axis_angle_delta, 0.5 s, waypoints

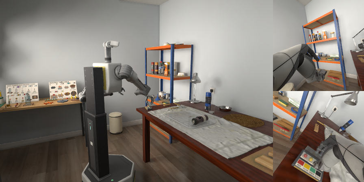R 692 97 73, 0 0 -100, 90 -43 0, 27, tips 15 28 134, 25 71 135, 6 71 135, -11 71 132. L 499 402 202, 66 -24 -71, -73 -42 -54, 31, tips 13 -18 134, 16 -84 135, 7 -47 80, -11 -43 71. Base. Camera -811 -1486 660, 62 76 -19, 77 -63 -2

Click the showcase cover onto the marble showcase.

right position: 0.1 -0.1 -2.7; rotation: 0.02 -0.05 1.00 0.9; gripper: 1.2; thumb: -0.1 2.1 -0.6; index: -0.1 -1.1 -0.3; middle: 0.1 -0.5 -0.2; ring: 0.0 -0.3 -0.1
left position: 0.0 0.0 0.0; rotation: 1.00 0.02 0.01 0.1; gripper: 3.1; thumb: 0.0 0.0 0.0; middle: 0.0 0.0 0.0; ring: 0.0 0.0 0.0
base: 0.0 0.0 0.0
